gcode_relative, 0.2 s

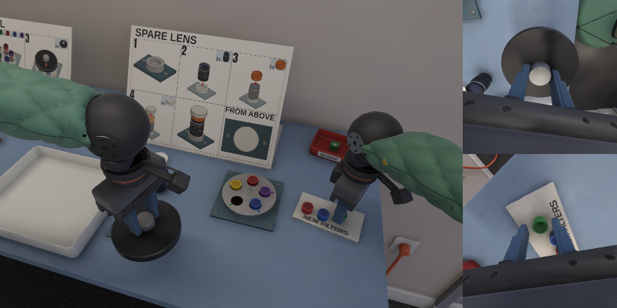R 806 -171 32, 0 0 -100, -98 21 0, 37. L 550 143 116, 0 0 -100, -100 10 0, 32. Camera 328 -138 585, 65 33 -69, 46 -89 1

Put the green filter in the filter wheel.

T1 G91 G1 X-1.1 Y1.1 Z-3.0
T2 G91 G1 X-0.6 Y0.1 Z0.3 A0.0 B0.0 C0.0 S23.0
